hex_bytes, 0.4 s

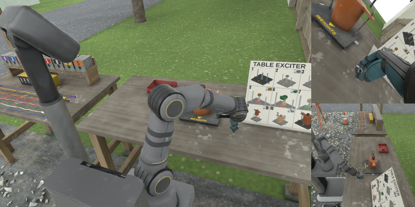R 268 658 749, 0 100 1, 40 -1 91, 12, tips 12 25 105, 21 48 106, 5 49 105. Base. Camera 1532, -7 54 84, 99 13 0

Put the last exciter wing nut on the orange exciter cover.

9B1A6D4F6800800800FFF80080080080481A80380180E800800800800
